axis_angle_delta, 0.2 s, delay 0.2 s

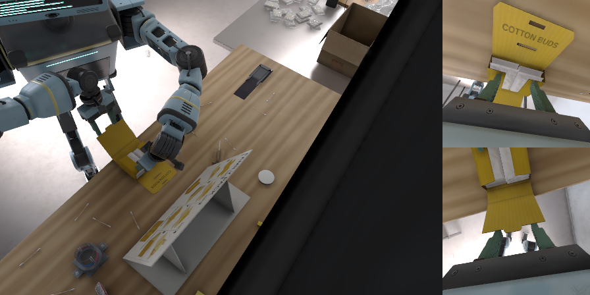R 352 15 79, 24 9 -97, 36 -93 0, 60. L 529 83 52, -45 -22 -86, 42 -91 1, 61. Base. Camera 1153 -76 1048, -45 35 -82, 51 85 8

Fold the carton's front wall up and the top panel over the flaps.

right position: 6.8 2.6 0.9; rotation: 0.35 -0.94 0.01 16.2; gripper: 6.0
left position: -0.3 0.2 -0.5; rotation: 0.14 0.99 -0.02 0.5
